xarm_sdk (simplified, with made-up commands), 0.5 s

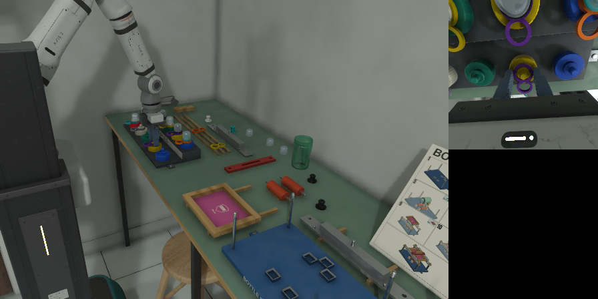R 188 -421 49, 0 -1 -100, -100 0 0, 35. Base. Camera -986 -26 631, 76 -46 -45, -50 -86 3
arm.set_servo_cartesian([188.5, -421.0, 48.5, 180.0, -0.3, -90.2])
arm.set_gripper_position(271)
base.move(0.0, 0.0, 0.0)

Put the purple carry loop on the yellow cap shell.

arm.set_servo_cartesian([188.4, -420.9, 46.6, 180.0, -0.4, -90.2])
arm.set_gripper_position(387)
